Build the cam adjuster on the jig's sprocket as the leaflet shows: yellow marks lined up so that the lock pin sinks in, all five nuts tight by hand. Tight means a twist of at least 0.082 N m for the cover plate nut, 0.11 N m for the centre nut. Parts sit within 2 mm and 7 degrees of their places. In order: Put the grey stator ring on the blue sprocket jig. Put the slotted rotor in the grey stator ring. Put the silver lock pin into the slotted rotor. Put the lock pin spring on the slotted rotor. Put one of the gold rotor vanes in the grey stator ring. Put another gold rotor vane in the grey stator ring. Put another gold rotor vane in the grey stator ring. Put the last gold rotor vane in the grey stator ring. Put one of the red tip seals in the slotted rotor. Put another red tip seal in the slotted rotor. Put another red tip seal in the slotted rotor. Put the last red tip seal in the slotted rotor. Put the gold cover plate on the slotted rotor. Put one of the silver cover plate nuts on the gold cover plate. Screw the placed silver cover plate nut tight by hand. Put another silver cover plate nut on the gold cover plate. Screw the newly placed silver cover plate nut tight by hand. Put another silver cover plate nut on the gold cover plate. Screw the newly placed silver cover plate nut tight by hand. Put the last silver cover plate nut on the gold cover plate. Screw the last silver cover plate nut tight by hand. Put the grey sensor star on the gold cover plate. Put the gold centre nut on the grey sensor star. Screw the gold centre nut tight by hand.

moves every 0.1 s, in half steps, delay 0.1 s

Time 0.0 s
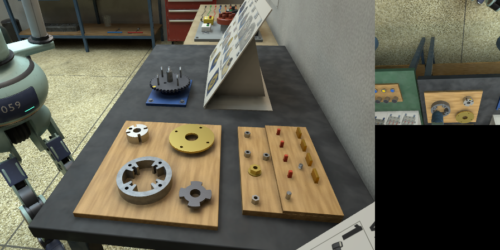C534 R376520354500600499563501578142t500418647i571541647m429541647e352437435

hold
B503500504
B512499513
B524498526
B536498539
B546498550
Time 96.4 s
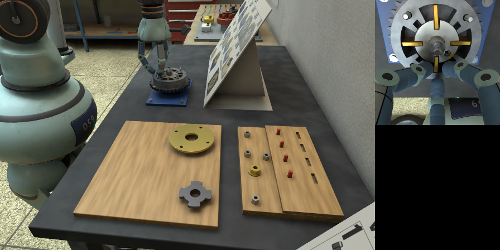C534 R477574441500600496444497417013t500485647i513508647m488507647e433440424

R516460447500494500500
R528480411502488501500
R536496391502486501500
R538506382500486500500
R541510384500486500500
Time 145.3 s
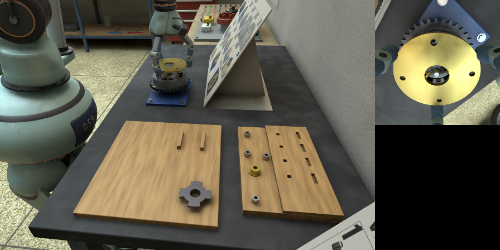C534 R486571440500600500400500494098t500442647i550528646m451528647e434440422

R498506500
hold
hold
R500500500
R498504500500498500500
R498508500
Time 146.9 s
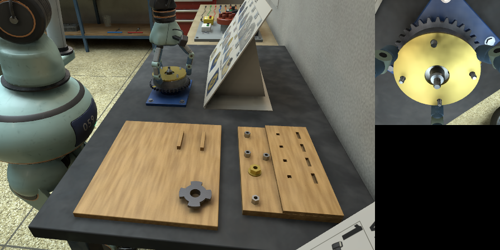C534 R486577441501600500400501493098t500442647i550528646m451528646e439442424

R500500500t500499500i501501500m499501500
Rt500497500i503502500m497502500
Rt500495500i504502500m496502500
Rt500495500i504503500m496502500
Rt500498500i502502500
hold
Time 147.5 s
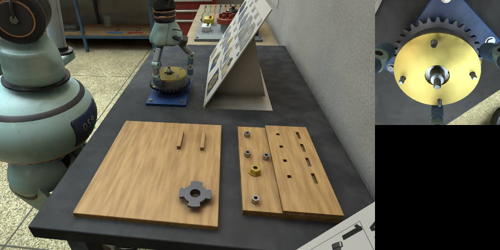C534 R486577441502600500400502493110t500436647i555531647m446531647e439442424

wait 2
R500496500t500508500i495497500m505497500
R501474498t500514500i489494500m511494500
R503452495500504500500i489494500m511494500
R503448479500518500500t500495500i489494500m511494500
R506458464500532500500i490494500m511494500
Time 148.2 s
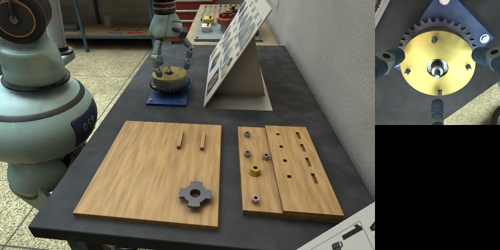C534 R486570440502600500400502496086t500449647i545526646m455526647e435440423

R511474450500542502500i490494500m510494500
R511490444500548502500i490494500m510494500
R511502444498550500500i490494500m510494500
R511506444498548500500i490494500m510494500
R511508442500548500500i490494500m511494500
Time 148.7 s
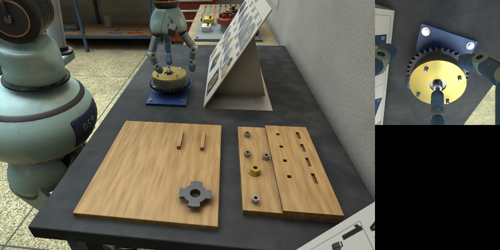C534 R489566426501600500407501537071t500439647i530517647m470517647e430438419

R512508444500548500500i490494500m511494500
R511508444498548500500i490494500m510494500
R513508443498548500500t500519499i487492494m513492494
R516508445498548500500t500509500i496498500m504498500
R518508446500548500500t500513500i499500501
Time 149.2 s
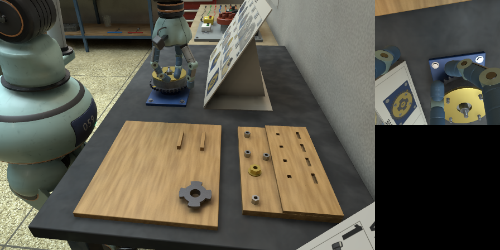C534 R492568410501600500433500574039t500448647i514508644m487507644e434440415

R519508448500548500500t500512500
R521508450498548500500
R523506449498550500500t500512500
R525508449498550500500t500512500
R527508450500548500500t500512500
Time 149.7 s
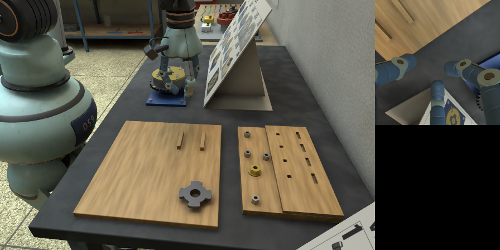C534 R498570396500600500473500596031t500465647i515509647m485509647e441443411

R530508452500548498500t500512500
R532508453498548499500t500508499i495497498m505497498
R535508455498550500500t500514493i481488488m519489488
R535508457500548500500t500504500i501500500m499500500
R537508456500548500500t500505499i496497498m504497498
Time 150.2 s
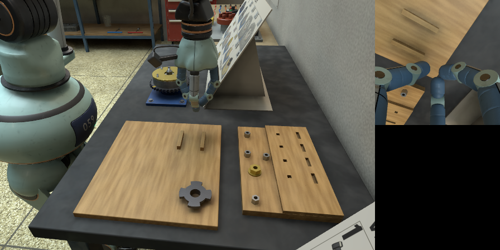C534 R507572383500600500518500598004t500484643i506503642m494503642e448447405

R539508458498548500500t500510496i488494493m512494493
R542508459498548500500t500499502i506504503m494504503
R542508461500548500500
R542508459500550500500
R542508459500550500500
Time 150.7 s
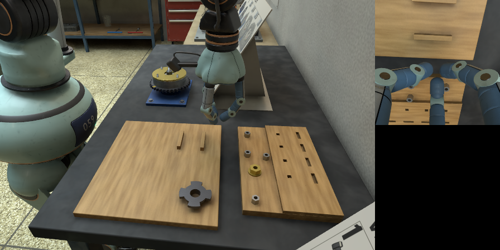C534 R518574372500600500560500580014t500484646i513507646m487507646e457454399

R544508459498548499500
R544510459498548499500
R542516461500548500500
R533530468500540500500
R526540478500528500500
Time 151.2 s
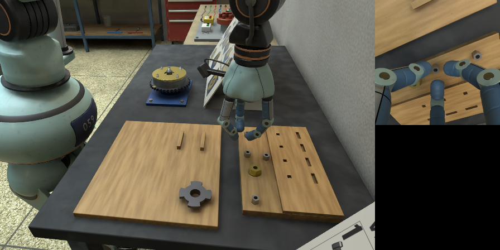C534 R530579361500600500590500544018t500483647i515508646m485508647e467465392

R514532489500514498500
R503516497498504499500
R498506500
R500502500500500500500
hold
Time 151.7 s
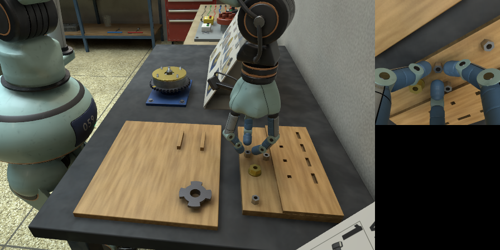C534 R531583359500600500593500538018t500483647i515508646m485508647e469468390

hold
R500508500500498500500
R502516501500496500500
R502518501
R502516500t500506500i496498500m505498500
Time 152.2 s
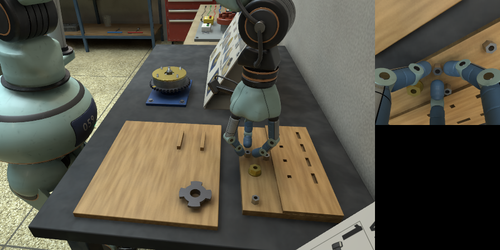C534 R532586359500600500592500539018t500483647i515508646m485508647e470470390

R500510500
Rt500506500i496498500m505497500
Rt500506500i496498500m505497500
Rt500503498i497498498m503498498
Rt500506496i492495495m508495495
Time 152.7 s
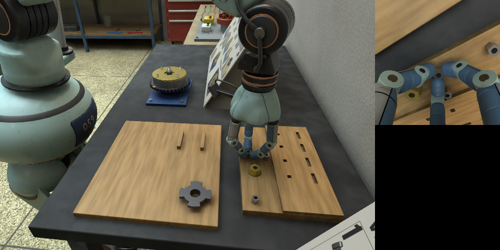C534 R532587359500600500592500539009t500489648i512507647m489507648e471471389

Rt500510494i487492492m513492491
Rt500511494i486492492m514492491
R500496500i487493492
R500482500m513493492
R497466505500494500500
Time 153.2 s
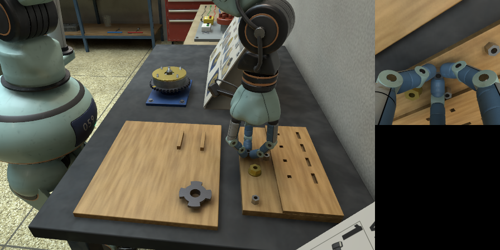C534 R532585359500600500592500539007t500490646i511506646m490506646e470470390

R486458526500472500500
R473456550500448500500
R465466568500428500500
R459476577502416500500
R456482584502412500500
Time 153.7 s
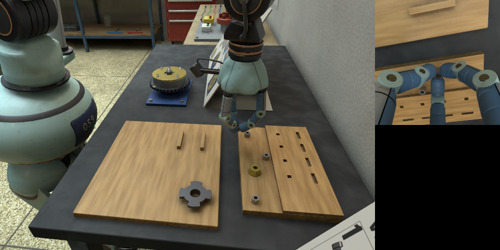C534 R524576373501600500560500580007t500490646i511506646m490506646e462458398

R456484582500412502500
R456482582500412502500
R458482582502412501500
R456482582502412501500
R456482582502410500500
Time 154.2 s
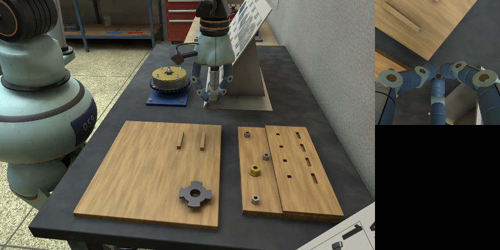C534 R514572393500600500490500600007t500490646i511506646m490506646e453450407

R458482582502412500500
R456482584500410502500
R456484582500410502500
R456484582502412501500
R458484582502412501500
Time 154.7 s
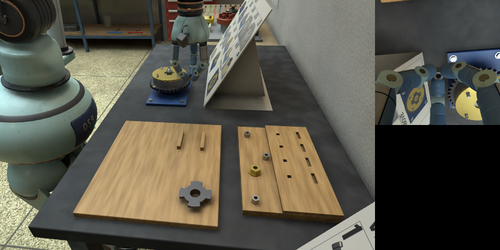C534 R502567416500600499420501560007t500490646i511506646m490506646e442443416

R459488577502416501500
R467508561502434501500
R480528539502458500500
R490528519502478500500
R497516505
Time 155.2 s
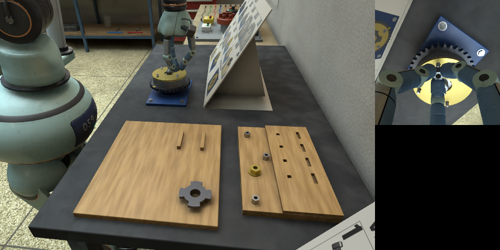C534 R493569432500600500400500504006t500490646i511506646m490506646e436441421

hold
hold
R500500500
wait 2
R502504500
R502506500
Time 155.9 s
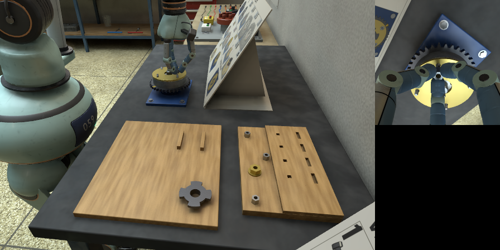C534 R493570432500600500400500503006t500490646i511506646m490506646e438441421

R502510500
R500512500
R500510500
R500506500
hold
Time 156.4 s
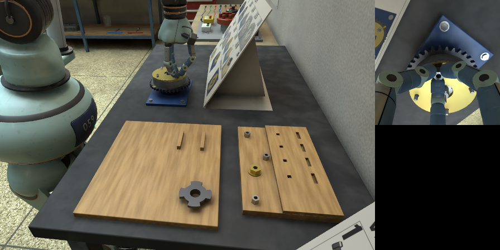C534 R493573432500600500400500503006t500490646i511506646m490506646e440442421

hold
R500500498500550500500
R500500498498600500500
R500502498498618500500
R500502500500622500500
R498500500500620500500
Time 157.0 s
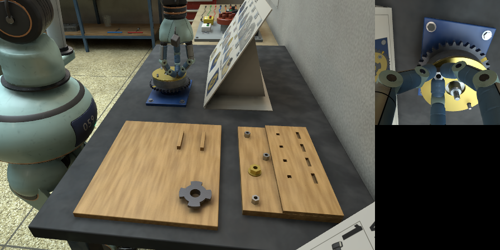C534 R493573432500600500425500566006t500490646i511506646m490506646e440442421

R498500500498618500500
R498502500498622500500
R498502500500620500500
R498500500500620500500
R500500500498622500500
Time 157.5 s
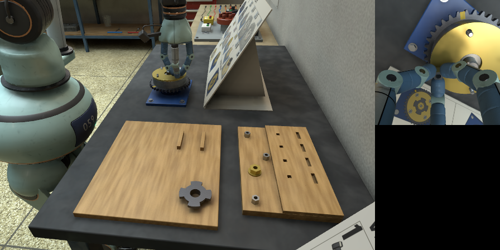C534 R493573432500600500526500597006t500490646i511506646m490506646e440442421

R500502502498622500500
R500500502500618500500
R500500502500620500500
R500502502498622500500
R500500502498620500500i487494493m512492492
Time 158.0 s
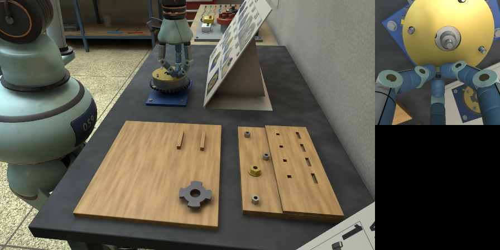C534 R492573432500600500595500530006t500490646i511506646m490506646e440442421

R500500502500622498500
R502502501500622498500
R502500501498618500500
R502500500498622500500
R502502500500620498500
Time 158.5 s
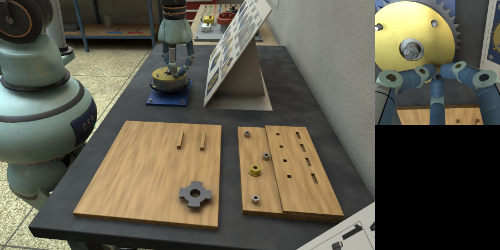C534 R493573432499600500560500420007t500490646i510506646m490506646e440442421

R502500500500620498500
R502500500498622500500
R502502500498622500500
R502500500498620500500t500508496i491495495m510494494
R501500498500620500500t500502499i497498499m504498499
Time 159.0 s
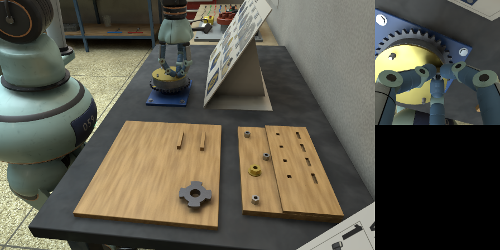C534 R493573433500600500464500407007t500490646i510506646m490506646e440442421

R501500498500604498500t500499500i501500500m499500500
R500498498500524500500t500497500i503501500m498501500
R500496498500434500500t500496500i504502500m497502499
R501496498500390500500
R500498500500382500500i501501500
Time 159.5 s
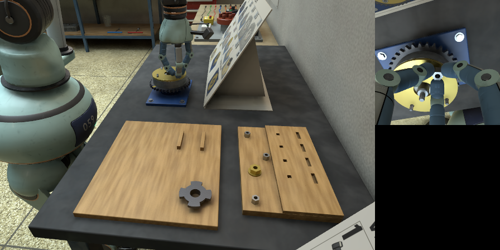C534 R493573432500600500429500429013t500486646i513507646m487507646e440442421

R500500500500382500500
R500500500502382500500t500498500
R500500500502380501500i501500500
R500500500500384502500
R500500500500384500500m499500501
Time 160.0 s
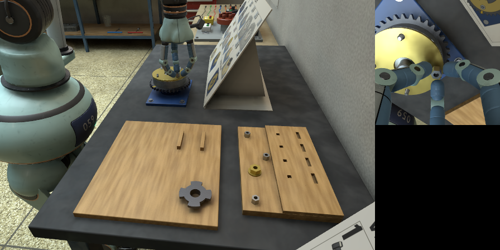C534 R493572432500600500541500409017t500483646i514508646m486508646e440442421

R500500500502382500500
R500500500502382500500
R500500500502382500500
R500500500500382502500i500500501
R500500500500382502500
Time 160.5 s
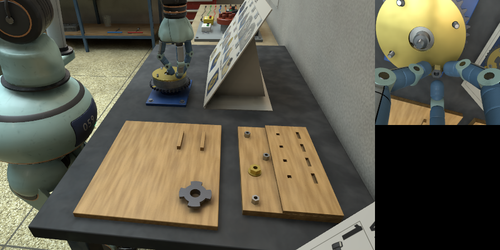C534 R493572432500600500599500483018t500483646i515508646m484509647e439442421

R500500500502384500500
R500500500502382500500
R500500500500382500500
R500500500500384500500
R500500500502382500500
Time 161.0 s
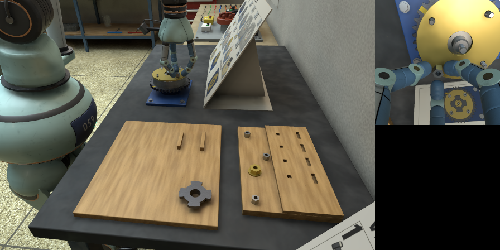C534 R493572432500600500560500580019t500483646i515508647m484509647e440442421

R500500500502380500500
R500500500500384500500
R500500500500382500500
R499502502500382500500
R499504502500386500500t500505500i495497500m505498500
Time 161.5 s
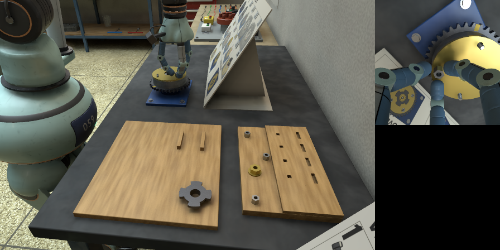C534 R493572432500600500456500590019t500483646i515508647m484509647e439442421

R498504500500418500500
R500502500500450500500t500505500i495497499m505497499
R500500500500476500500t500505500i494497499m505497499
Rt500501500i498499499m501499500
Rt500504498i493496496m506497497
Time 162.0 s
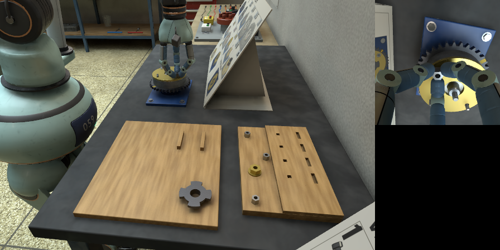C534 R493573432500600500410500544009t500488647i511506647m489506647e440442421

R500500500500500500500t500508495i488493492m511494493
Rt500511494i485491491m514492491
R500500500500508500500t500509495i488493493m511494493
R500498500500550500500t500507496i490494494m509495495
R500498500500594500500
R500498500500616500500
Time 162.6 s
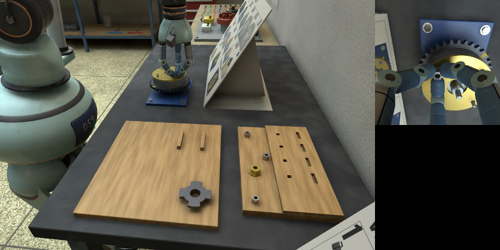C534 R493573432500600500431500572007t500488646i510506647m490506646e440442421

R500498500500620500500t500508496i488493493m511494494
R500498500498622500500t500510495i487492492m512493493
R500498500498624500500i486492492
R500498500498622500500
R500498500500622500500
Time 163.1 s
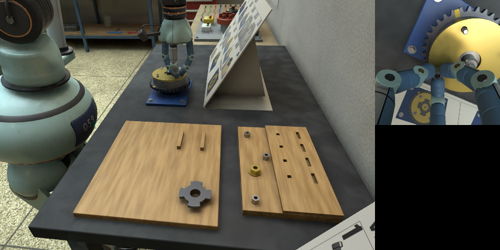C534 R493573432500600500536500593007t500488646i510505647m490506646e440442421

R500500500500620500500
R500498500498622500500
R500498500498620500500
R500500500498620499500
R500498500498620499500
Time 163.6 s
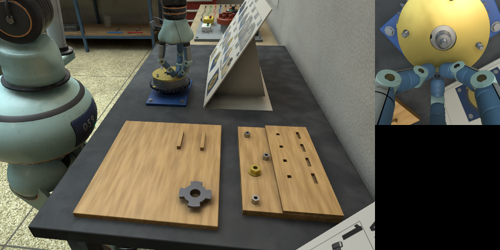C534 R493573432500600500598500519007t500488646i510505647m490506646e440442421

R500498500500620500500
R500498500500622500500
R500498500500620500500
R500498500498620500500
R500498500498620500500
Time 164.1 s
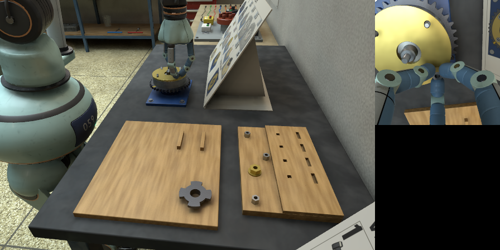C534 R493573432500600500560500420007t500488646i510505647m490506646e440442421

R500500500498620499500
R500498500498620499500
R500498500500618500500
R500498500500620500500t500508496i490494494m509494495
R500498500498622500500t500503499i496498498m503498498
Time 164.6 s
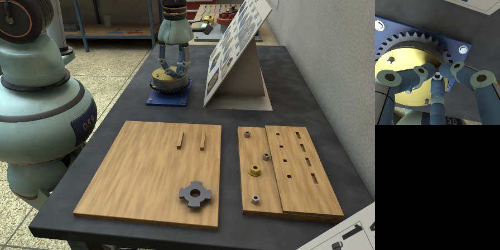C534 R493573432500600500455500411007t500488646i510505647m490506646e440442421

R500498500498604500500t500499500i501500500m499500500
R502496500500522500500t500497500i503502500m497502500
R501494498500434500500t500495500i503502500m496502500
R501496498500392500500
R500500500502382500500t500498500i502501500
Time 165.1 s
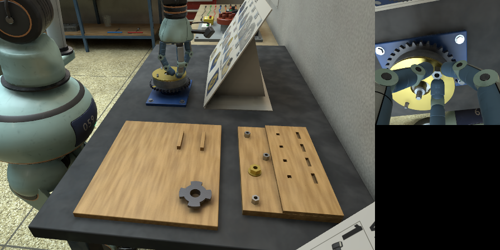C534 R493572432500600500437500422015t500484646i513507647m486508647e440442421

R500500500502382500500i502501500
R500500500502380500500
R500500500502382500500i501501500
R500500500500382500500t500499500
R500500500500386500500
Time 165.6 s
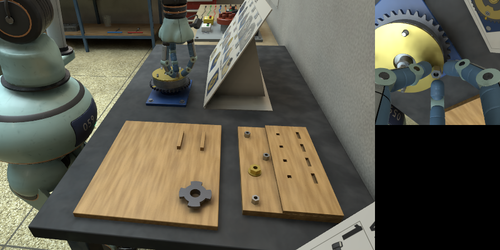C534 R493572432500600500542500409018t500483646i515508647m485509647e440442421

R500500500500384502500
R500500500502384501500
R500500500502380500500
R500500500502380500500
R500500500500382500500
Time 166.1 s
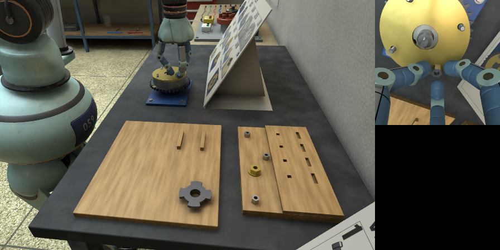C534 R493572432500600500600500495019t500482646i515509647m485509647e440442421

R500500500500384500500
R500500500500384500500
R500500500500380502500
R500500500500384502500
R500500500502384500500
